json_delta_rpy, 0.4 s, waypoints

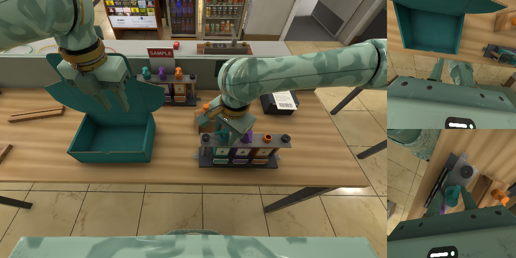R 402 -93 944, 1 0 -100, 72 69 1, 44. L 416 192 1060, 0 0 -100, -9 -100 0, 36. Base. Head 0 55. Camera 142 0 1354, 57 0 -82, 0 -100 0

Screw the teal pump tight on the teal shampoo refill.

{"right": {"position": {"x": -0.4, "y": 0.0, "z": 40.0}, "rotation": {"roll": 0.0, "pitch": 0.0, "yaw": 9.3}}, "left": {"position": {"x": -0.1, "y": 0.0, "z": 0.0}}, "base": {"forward": 0.0, "left": -0.1, "turn_left": 0.0}}
